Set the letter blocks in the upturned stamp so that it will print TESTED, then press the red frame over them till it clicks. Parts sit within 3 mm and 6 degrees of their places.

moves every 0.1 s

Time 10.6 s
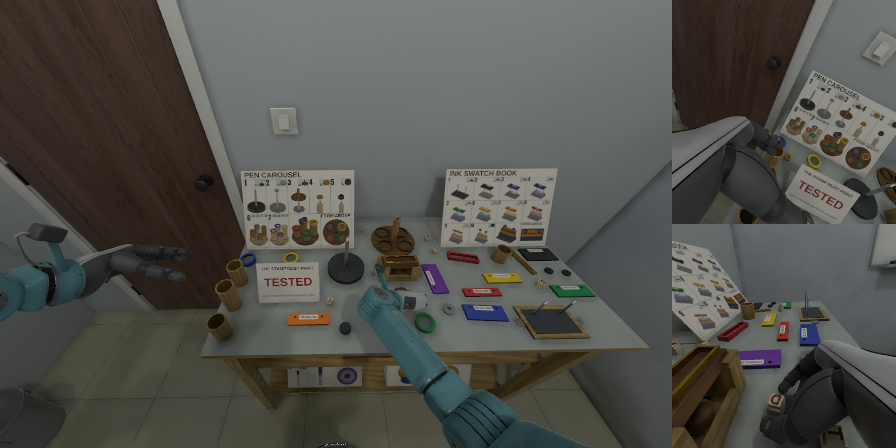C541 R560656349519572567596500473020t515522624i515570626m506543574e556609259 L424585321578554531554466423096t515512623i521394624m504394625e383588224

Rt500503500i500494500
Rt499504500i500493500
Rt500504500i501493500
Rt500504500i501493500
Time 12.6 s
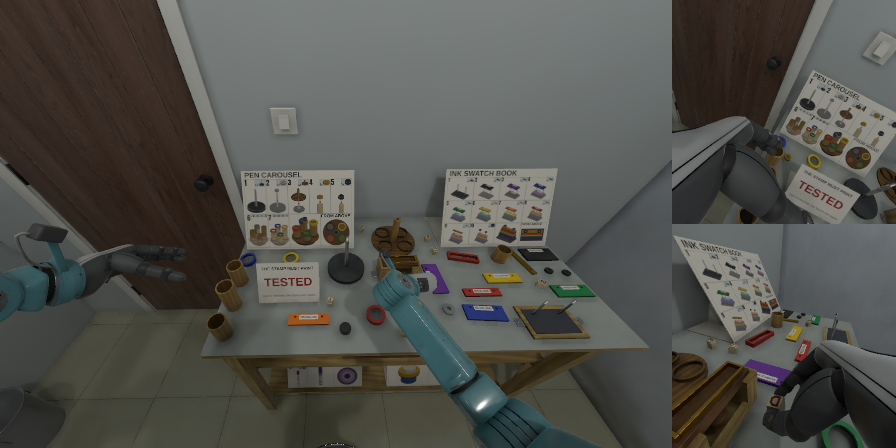C541 R560641350502581558600496501009t515528624i516559625m506544564e567610257 L424586321578553531554466423096t515512623i521394624m504394625e383588224

R500486503493483497500e522496504
R499486503493483497500
R499486504494483496500
R499486505495482496500
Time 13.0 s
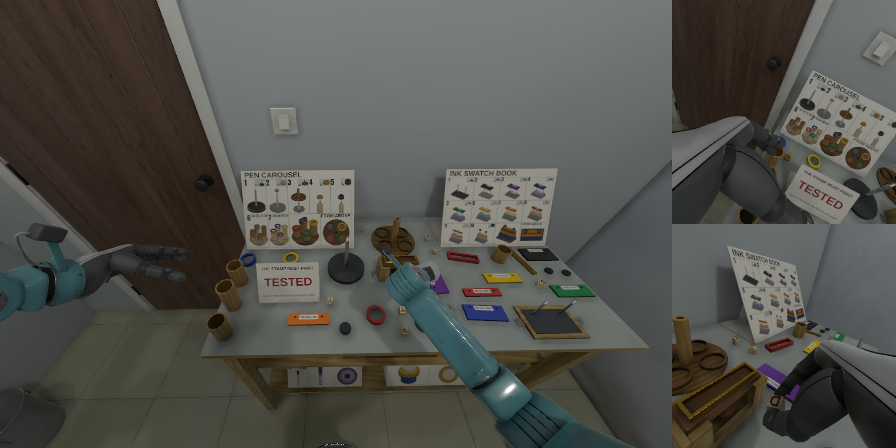C541 R559634351493587548595492530009t515528624i516559625m506545563e576608259 L424585321578554531554466423096t515512623i521394624m504394625e383588224

R499487505496482496500
R498488506497482496500
R496489507498482496500
R495490509500481497500
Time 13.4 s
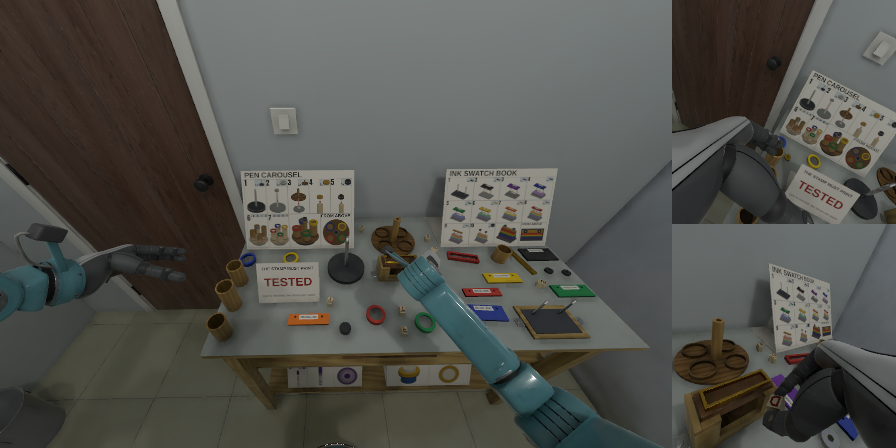C541 R558629353486590542583488554009t515528624i516559625m506545563e583606260 L424585321578554531554466423096t515512623i521394624m504394625e383588224

R495492510501481498500e521491503
R494494511502481499500
R494496511503482500500
R494498511504482501500
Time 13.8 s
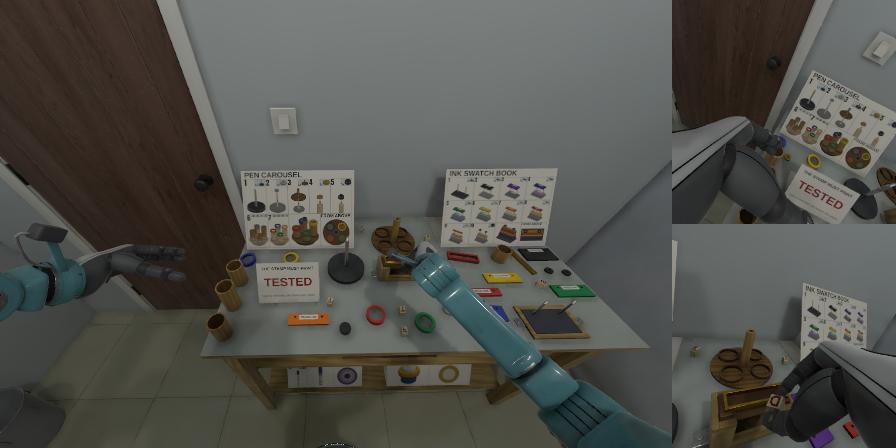C541 R555627358476589540565484574009t515528624i516559625m506545563e591603261 L424585321578554531554466423096t515512623i521394624m504394625e383588224

R495500511505481502500
R495500511505481503500
R495500511505482504500
R495500511505483504500
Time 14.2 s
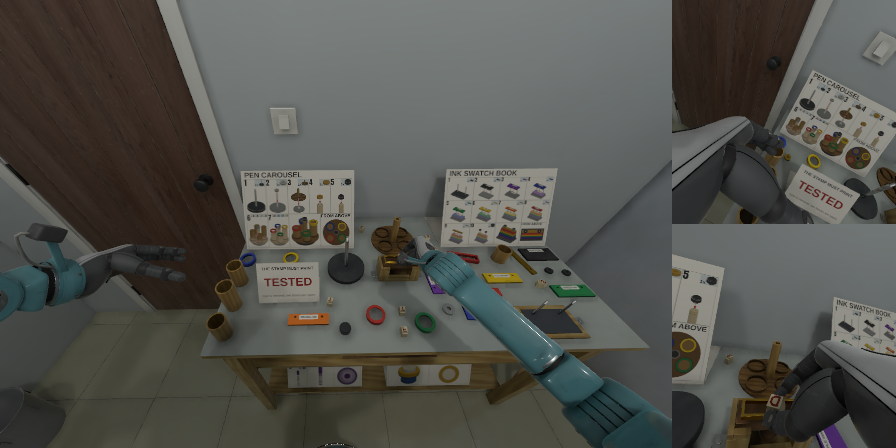C541 R552627362464585538547481586009t515528624i516559625m506545563e597599261 L424585321578554531554466423096t515512623i521394624m504394625e383588224

R495501511505482505500
R495501510505482506500
R495501510504483507500
R494501510504483508500t502513497e518472519
